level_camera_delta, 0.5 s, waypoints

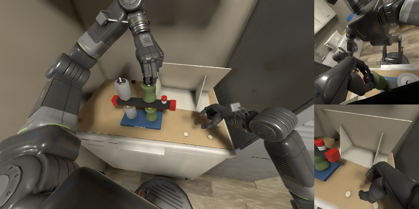R 196 400 268, -50 87 8, 15 0 99, 32, tips 16 15 124, 15 79 125, 6 43 74, -10 40 66, -22 39 59. L -40 219 337, 0 100 0, -43 0 90, 28, tips 16 -25 124, 24 -68 126, 6 -68 125, -10 -42 56, -22 -42 51. Base. Head 23 44. Camera 1358, -2 73 68, 100 2 0

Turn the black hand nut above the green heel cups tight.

R500500501500500500501t501500500i500500500m500500499r500500500l500500500 L500500501500428500507t500504500i500497500m500496500r500500500l501500500 B500500500
